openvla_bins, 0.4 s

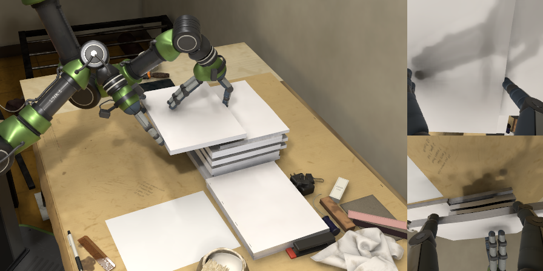R -140 -33 1404, 49 53 69, -33 -62 71, 126, tips 0 -76 146, 12 74 146, -12 103 128. L 9 -88 1480, -8 80 59, 96 -11 27, 126, tips 0 56 145, 12 -103 128, -12 -103 128. Camera 1754, 4 -79 -61

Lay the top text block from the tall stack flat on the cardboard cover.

67 145 107 128 128 128 255 128 128 128 128 129 128 128 128 128 67 145 107 128 128 128 255 128 128 129 128 128 128 128 128 128
